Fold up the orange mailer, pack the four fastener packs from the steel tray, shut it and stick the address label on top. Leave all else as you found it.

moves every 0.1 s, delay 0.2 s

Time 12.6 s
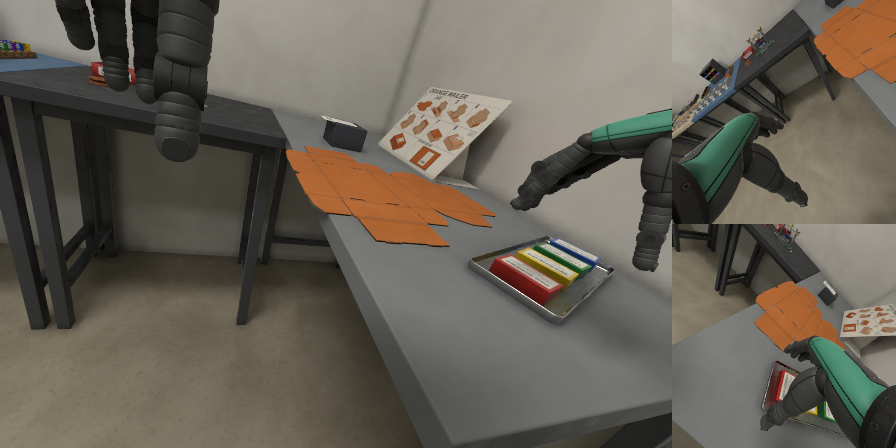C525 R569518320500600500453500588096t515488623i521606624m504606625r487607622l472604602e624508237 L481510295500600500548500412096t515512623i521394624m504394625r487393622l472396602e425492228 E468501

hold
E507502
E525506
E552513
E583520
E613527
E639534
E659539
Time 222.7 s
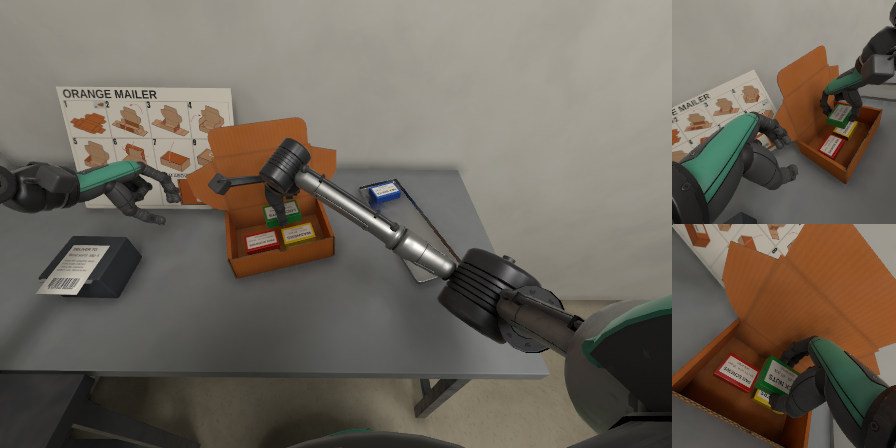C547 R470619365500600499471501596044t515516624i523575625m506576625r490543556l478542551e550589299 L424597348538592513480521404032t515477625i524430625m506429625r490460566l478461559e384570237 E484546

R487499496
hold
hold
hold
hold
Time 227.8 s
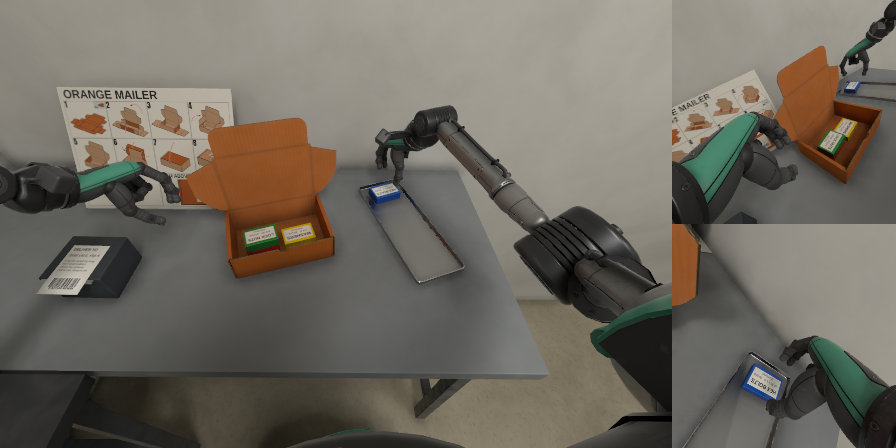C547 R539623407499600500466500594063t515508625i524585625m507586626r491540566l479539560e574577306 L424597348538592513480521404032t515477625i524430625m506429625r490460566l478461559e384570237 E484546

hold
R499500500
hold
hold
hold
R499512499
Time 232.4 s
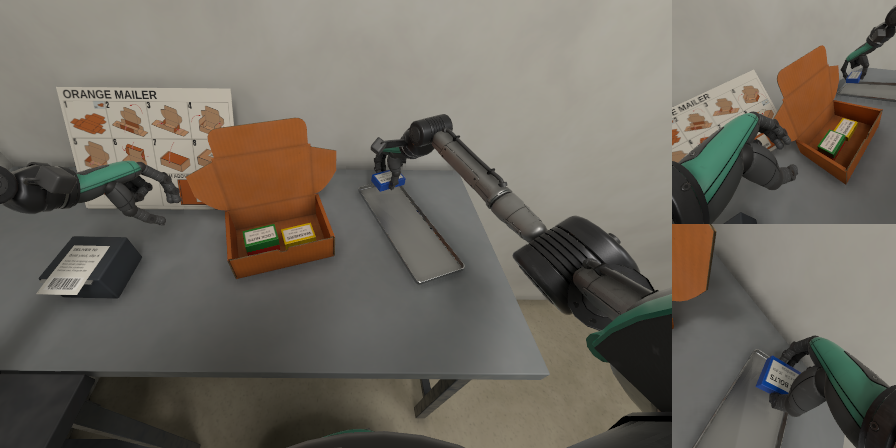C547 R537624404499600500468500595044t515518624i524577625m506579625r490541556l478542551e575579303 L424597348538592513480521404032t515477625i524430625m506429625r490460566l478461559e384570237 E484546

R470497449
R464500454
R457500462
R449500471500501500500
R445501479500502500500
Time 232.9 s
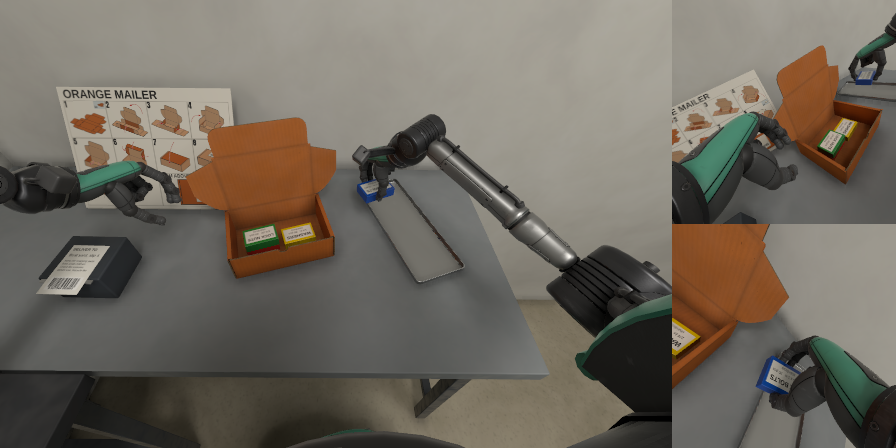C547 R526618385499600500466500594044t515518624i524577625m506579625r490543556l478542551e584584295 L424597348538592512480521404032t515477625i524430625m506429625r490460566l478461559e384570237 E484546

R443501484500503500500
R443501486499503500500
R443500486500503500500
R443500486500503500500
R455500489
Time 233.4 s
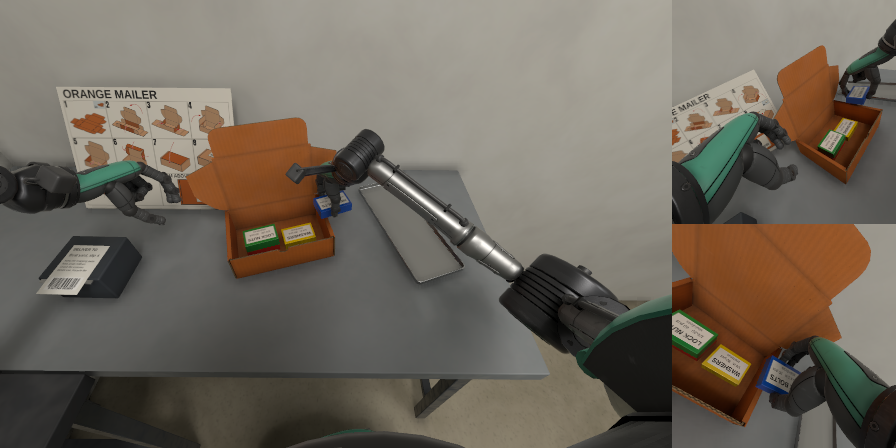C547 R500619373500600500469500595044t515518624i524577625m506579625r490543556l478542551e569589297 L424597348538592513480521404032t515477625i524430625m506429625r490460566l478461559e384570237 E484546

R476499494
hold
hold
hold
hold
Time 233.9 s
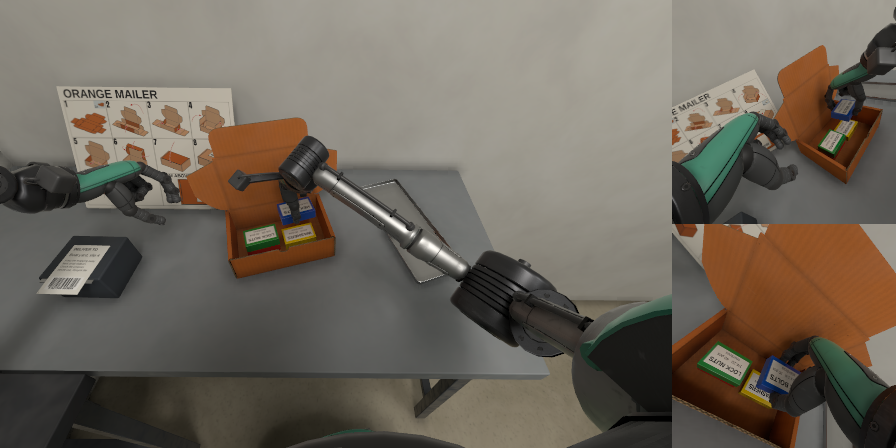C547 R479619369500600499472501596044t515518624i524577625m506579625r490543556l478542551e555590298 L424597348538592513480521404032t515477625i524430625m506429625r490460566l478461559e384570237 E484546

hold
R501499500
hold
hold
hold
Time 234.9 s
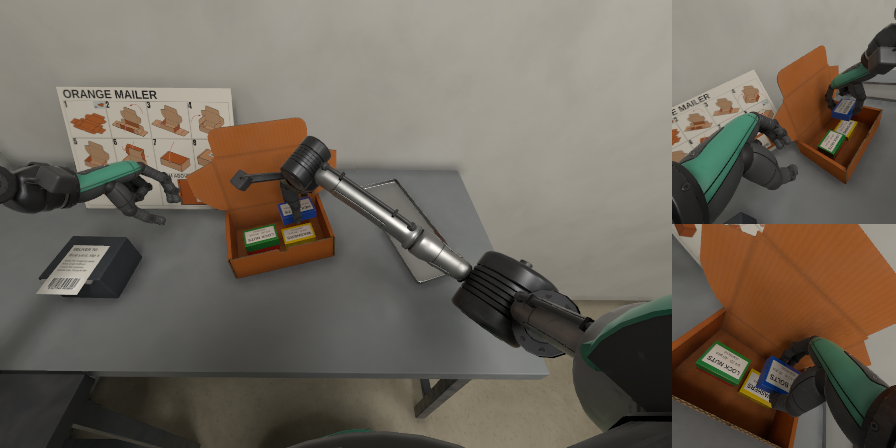C547 R480620369500600499472500596044t515518624i524577625m506579625r490543556l478542551e555590298 L424597348538592513480521404032t515477625i524430625m506429625r490460566l478461559e384570237 E484546

R500517499
R500511500
R500508500
R500507500
hold
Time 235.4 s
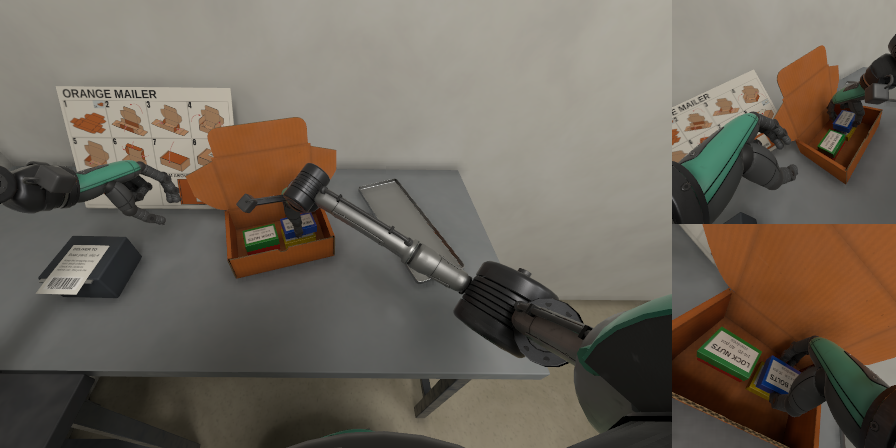C547 R480632368500600499473501596044t515518624i524577625m506579625r490543556l478542551e556592296 L424597348538592513480521404032t515477625i524430625m506429625r490460566l478461559e384570237 E484546

hold
hold
hold
Rt503520496m500493499
R500500500t502510498i499494499m500496499
R500502500t499500500i500499500m500499500
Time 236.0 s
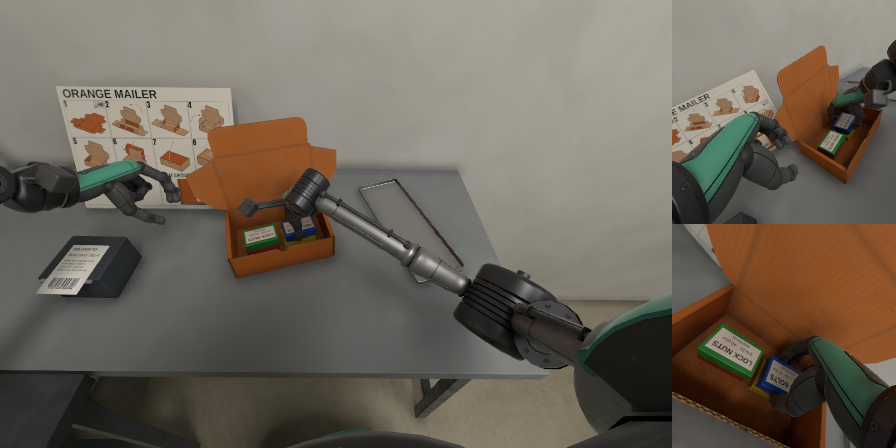C547 R480634369500600499473500596044t515518624i524577625m506579625r490543556l478542551e556592295 L424597348538592513480521404032t515477625i524430625m506429625r490460566l478461559e384570237 E484546

Rt499499500i500501500m500501500
Rt499499500i500502500m500502500
Rt500499500i500502500m500503500
Rt500498500i500503500m500503500
R500499499t500497500i500503500m500503500
R500498500t500496500m500501500r500499502l500499501
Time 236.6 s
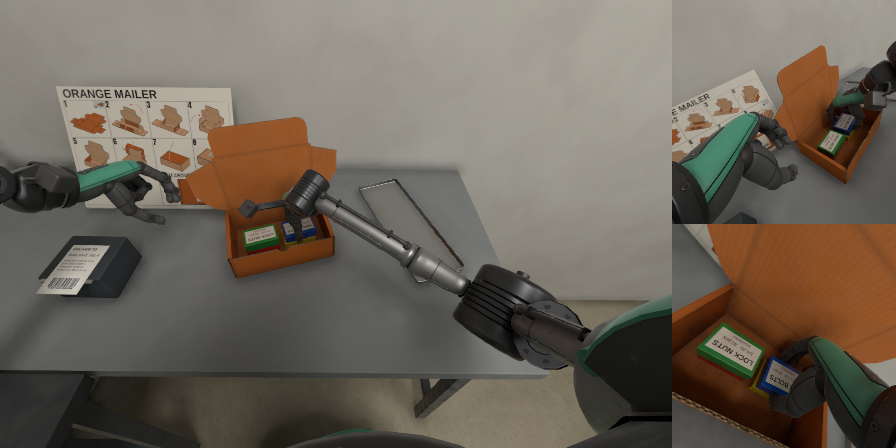C547 R480635369500600500473500596050t515515625i524580625m506581625r490543556l478542551e555593295 L424597348538592513480521404032t515477625i524430625m506429625r490460566l478461559e384570237 E484546

R500495500m500499500r500497503l501497503
R500491500m500499500r500498506l501498505
R500482499r500499504
R501471500r500500503l500500502
R499460498502500501500r500500502l500500502
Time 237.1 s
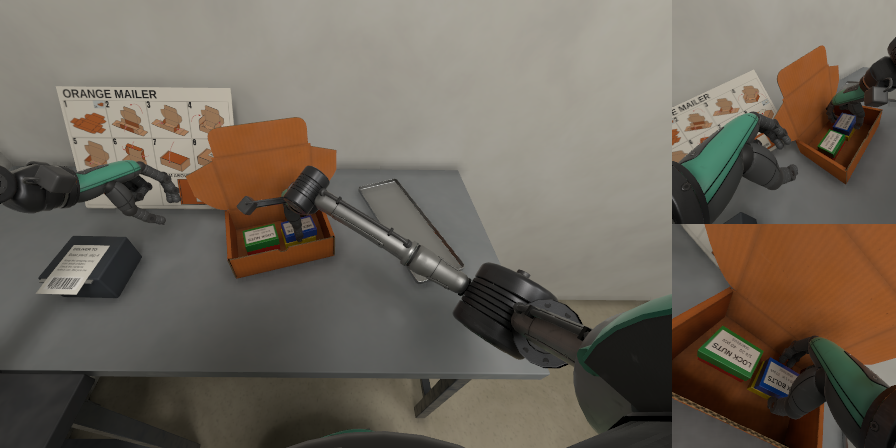C547 R480632368500600500473500596056t514511625i524582625m506582625r490540560l479539555e556592295 L424597348538592513480521404032t515477625i524430625m506429625r490460566l478461559e384570237 E484546

R497453493506500502500r500500502
R493450487510500503500r500500502
R490451482514500504500r500500502l500500502
R488452479517500505500r500500502e505500499
R487453480518500505500r500500502
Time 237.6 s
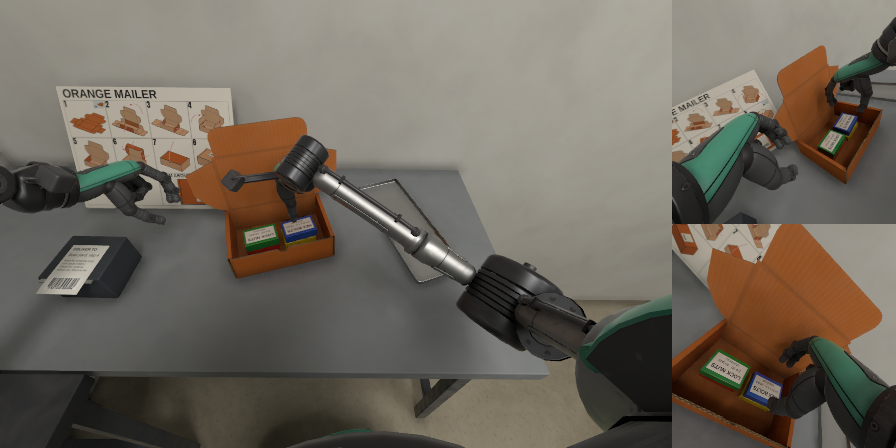C547 R478613366497600507473492596056t515511625i524582625m506582625r490541563l478539557e557590297 L424597348538592513480521404032t515477625i524430625m506429625r490460566l478461559e384570237 E484546

R487454488518500506500l501500501
R487456501518500506500
R488458515518500505500
R488460527517500505500
R489463534516500505500e493486514
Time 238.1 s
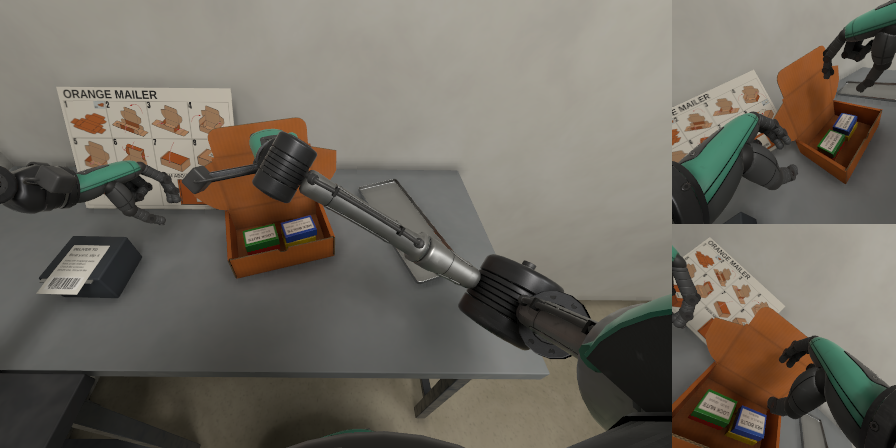C547 R471587362488591540475458587056t515511625i524582625m506582625r490541566l479539559e557590298 L424597348538592513480521404032t515477625i524430625m506429625r490460566l478461559e384570237 E484546

R490464537516500505500
R492472529513500503500
R496485515
hold
hold
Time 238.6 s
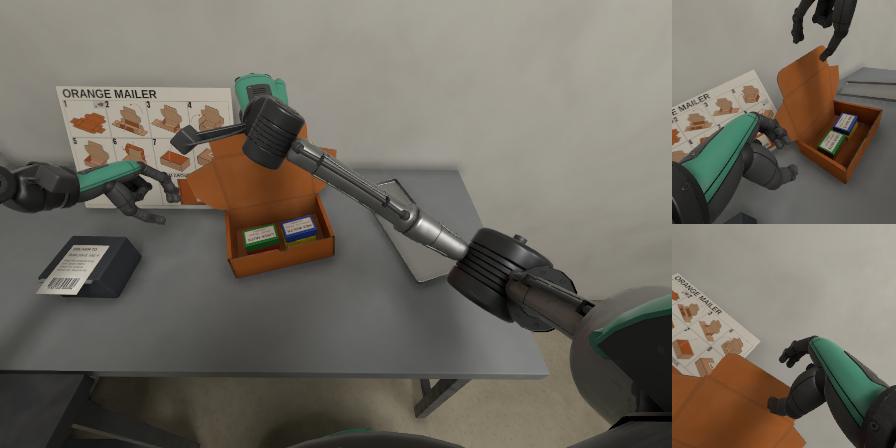C547 R466571377483578560479437575056t515511625i524582625m506582625r490541566l479539559e553584303 L424597348538592513480521404032t515477625i524430625m506429625r490460566l478461559e384570237 E484546

R501500500500500501500
hold
R500500500
hold
hold
hold
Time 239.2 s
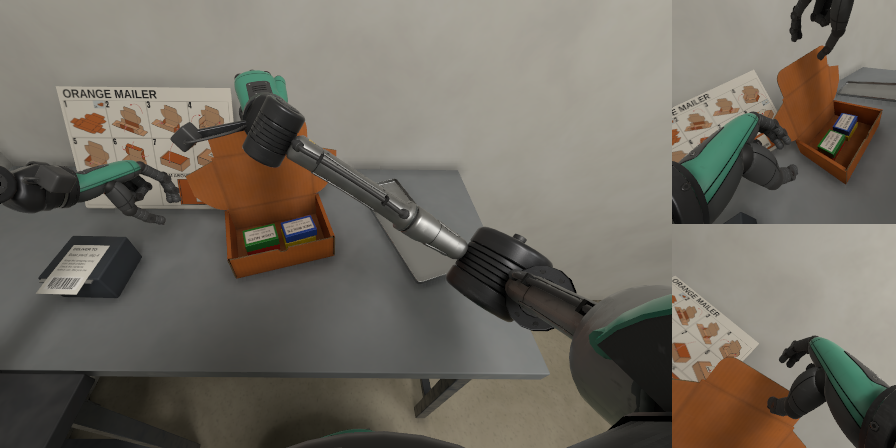C547 R466570379482577561480436574056t515511625i524582625m506582625r490541566l479539559e553584304 L424597348538592513480521404032t515477625i524430625m506429625r490460566l478461559e384570237 E484546

R499500499
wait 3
E507496
E527488
E548480
E557477
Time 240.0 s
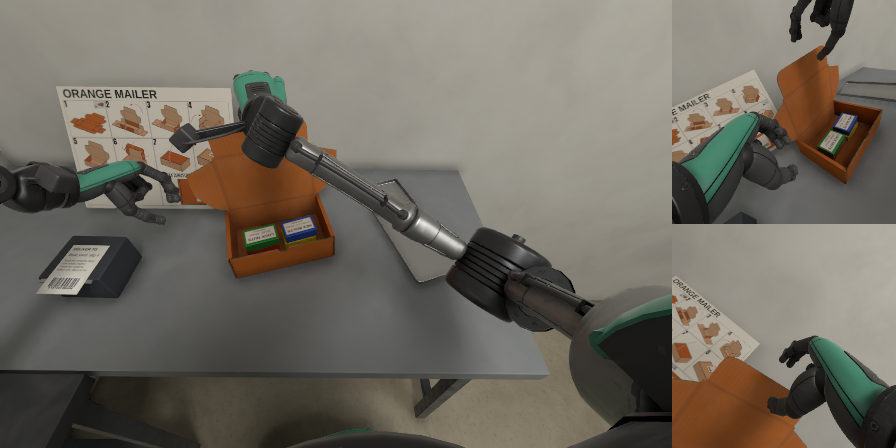C547 R466570378482577561480436574056t515511625i524582625m506582625r490541566l479539559e553584304 L424597348538592513480521404032t515477625i524430625m506429625r490460566l478461559e384570237 E484546

E544482
hold
hold
hold
hold
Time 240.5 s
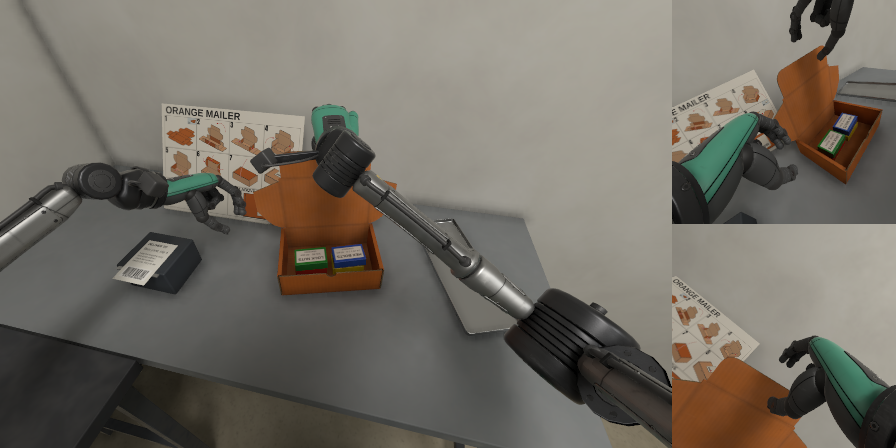C542 R498572382495577564496436577056t515511625i524582625m506582625r490541566l479539559e567586290 L451598361540592504460521411032t515477625i524430625m506429625r490460566l478461559e388572261 E497540

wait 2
R500504503t500503500i500497500m500497500
R499508506t500505500i500495500m500495500
R499511507500499499500i500495500
R499511507t500504500i500495500m500495500
R499512508t500504500i500495500m500495500
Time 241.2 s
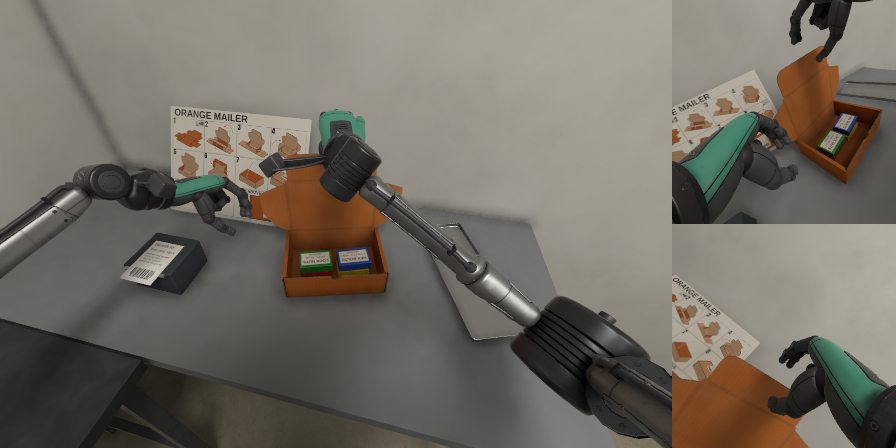C542 R500573383496577564497436577051t515513625i524580625m506580625r490541566l479539559e567586289 L452599361540592504459521411032t515477625i524430625m506429625r490460566l478461559e388572262 E498540

R498511508t500504500i500495500m500495500
R498511507t500504500i500495500m500495500
R499510506t500505500i500495500m500496500
R499507504500499500500t500505500i500495500m500495500
Rt500505500i500494500m500496500
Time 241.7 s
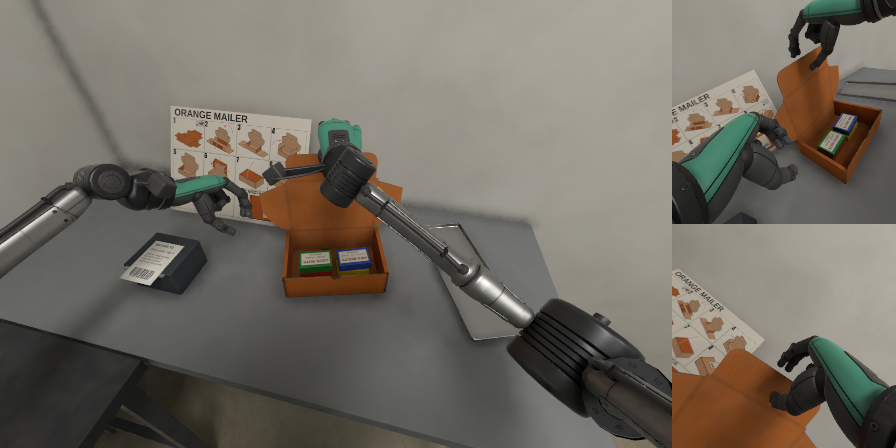C542 R499579387496577564496436577038t515519625i524572626m506572625r490541566l479539559e566587289 L452599361540592504459521411032t515477625i524430625m506429625r490460566l478461559e388572262 E498540

Rt500505500i500495500m500496500
Rt500505500i500494500m500495500
R500499500t500505500i500494500
Rt500505500i500494500m500495500
Rt500505500i500494500m500495500
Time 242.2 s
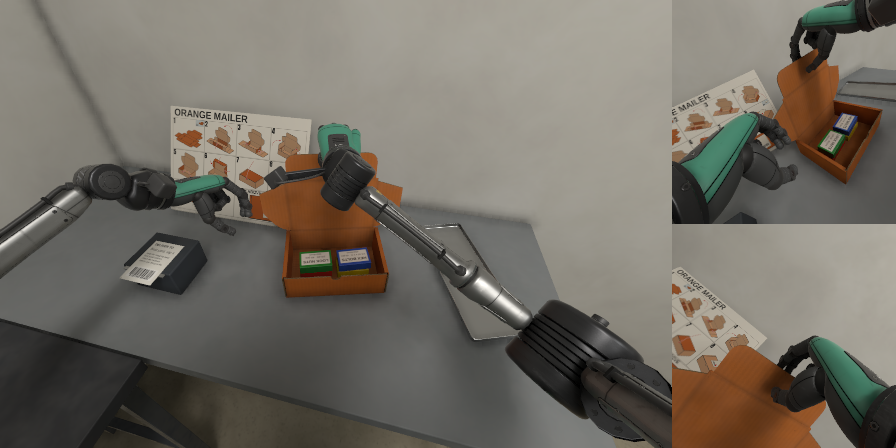C542 R499581388496577564495436577023t515527625i524564626m506566625r490541566l479539559e566587288 L452599361540592504459521411032t515477625i524430625m506429625r490460566l478461559e388572262 E498540

Rt500505500i500494500m500495500
Rt500506500i500494500m500495500
R500500500501500500500t500501499i500498499m500495500
R500504499505500500500m500495500
R500508498509500500500m500495500
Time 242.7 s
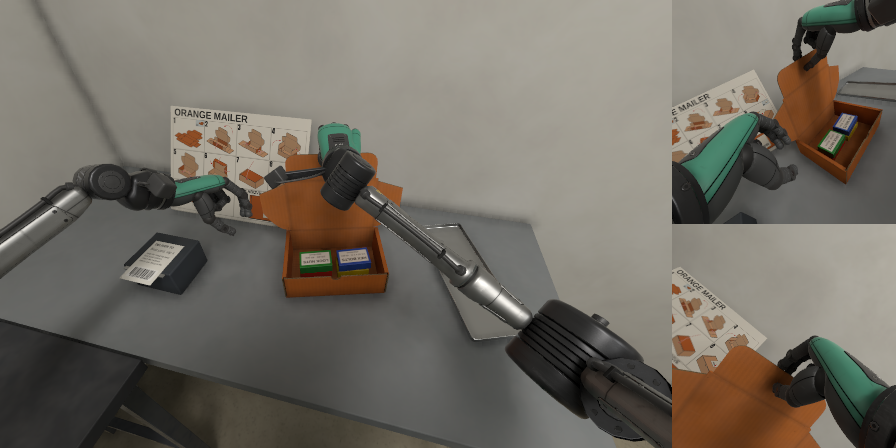C542 R499581388496577564495436577009t515533625i524556626m506558625r490541566l479539559e566587289 L452599361540592504459521411032t515477625i524430625m506429625r490460566l478461559e388572262 E498540

R500510497511500501500t500502500m501500500
R500513497512500501500t501511498i498492498m500497498r500500499l500500499
R500515499513500501500t502521493i497486495m499493495r500500497l500500497e504510488
R500519501513500501500t503526489i496480492m499488493
R500523502513500501500t504523490i495479491m499488493r500500497l501500497
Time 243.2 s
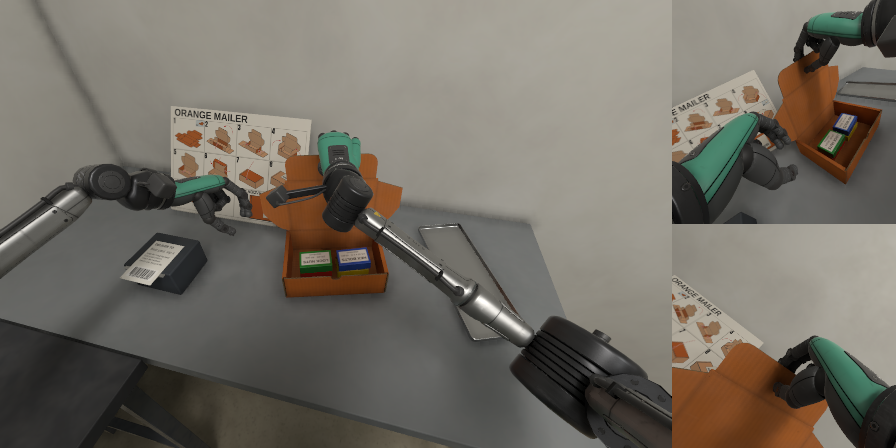C542 R499583388495567574496426567007t515535624i525559626m507554625r490541566l479539559e567591285 L452598362540592504459521411032t515477625i524430625m506429625r490460566l478461559e388572263 E498540

R500526502514500500500t503520492m499488493r500500497l501501497
R500526502515500500500t503517493i497485494m497486492
R500528502515500501500t504514494i501484493m497484491r500500497l500500498
R500529503514499501500r500500497l500500498
R498527504513499501500
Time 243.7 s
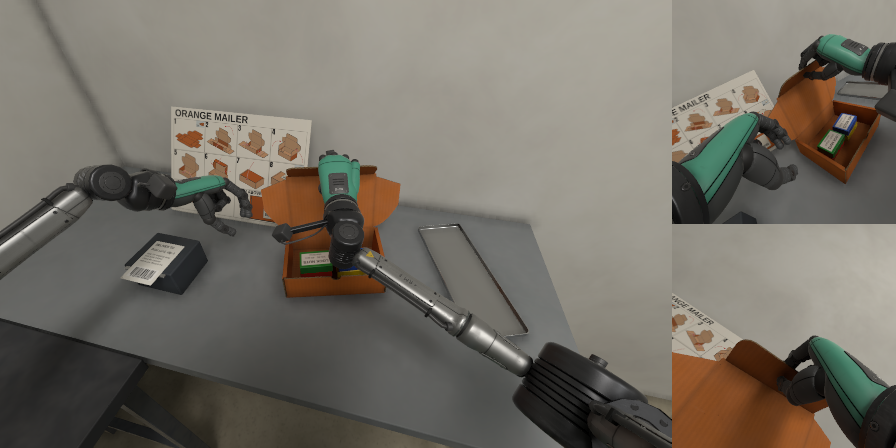C542 R499589388495546588497411546000t514543621i520555625m508555625r490540561l479540555e567596280 L452599362540592504459521411032t515477625i524430625m506429625r490460566l478461559e389572263 E498540

R498526505512499500500t502518492i495487495r499501498l500501498
R498525504510499500500
R497521502505499499500i496488495m496486493r500501499l500501499
Rt502522490m496487494r500501499l500501499
hold
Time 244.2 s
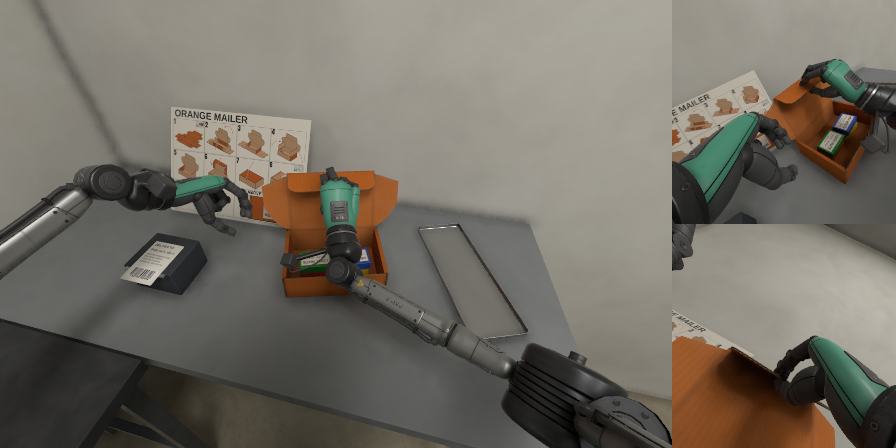C542 R499597390494523597499403523001t517540623i523555625m510556625r490541557l479540552e563595281 L452599362540592504459521411032t515477625i524430625m506429625r490460566l478461559e388572263 E498540

R498511500
Rt502519491i496484493m496484492r500501499
hold
R498510500497500499500
R499510500
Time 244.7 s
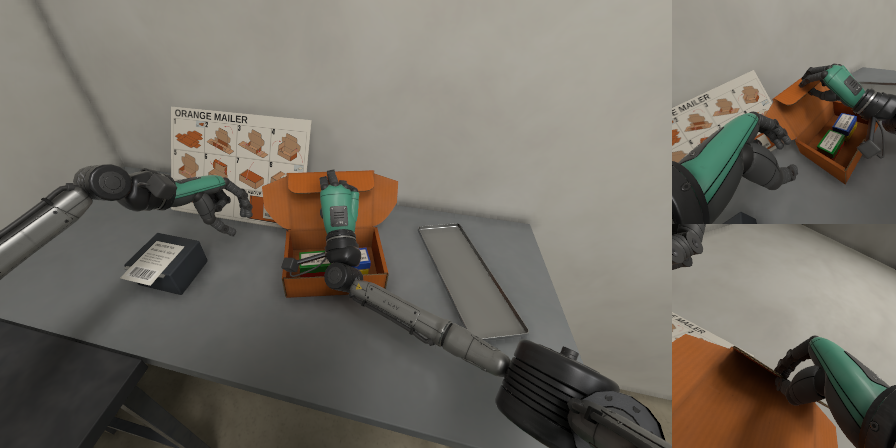C542 R499598390494520598499402520001t515542622i523557626m508558626r490542556l478541551e562595281 L452599362540592504459521411032t515477625i524430625m506429625r490460566l478461559e388572263 E498540

Rt503516493i499485494m498486493 Lt500502500i500498501m500498500
R500506498495500499500t501507497i500494498m499494497 Lt500506500i500493501m500494500
R500501495492500499500t500499500i499500500m501500500 Lt500506500
R500496493490500499500i499501500m501501500 Li500496500
R500491492490500499500t500498500i499501500m501501500
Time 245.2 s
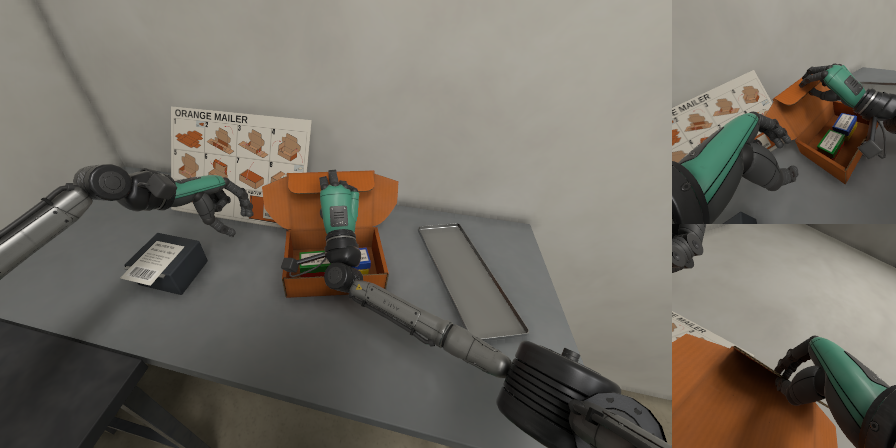C542 R499598390494522597499402522002t515542622i524559626m506559626r490543556l478541551e562595281 L452599362540592504459521411039t515480625i524426626m507426625r490460566l478461559e388572263 E498540

R501487489490499499500t500498500i499501499m500502499
R502485485490499499500t500495500i499503499m500504499r500500501
R505486477490497499500t500487502i500509499m499509499r500497503l501498503
R508487471491496499500t500482502i501516498m499514499r500498506l500498505
R509488467492495499500t500482502i501514500m499513500r500499504l500499504e530501485
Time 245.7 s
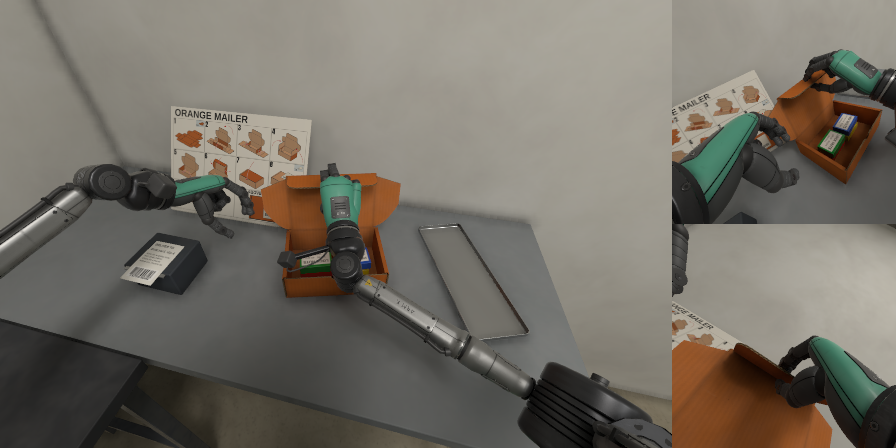C542 R500594383493538592497408538011t515538622i522563626m507564626r490542556l478541551e568598275 L452599362540592504459521411044t515483625i524424626m507423625r490460566l478461559e389572262 E498540

R510488467492495499500i501507500m500507500r500500503l500500502
R521494477490492500500t500494500m500502500r500500502l500500502 L500499501500495498500
R534499489488489503500 L500499504500489495500
R544504498486487505500r500500502 L501499505500486492500
R546504499486487505500r500500502l501500502 L502499505500485492500
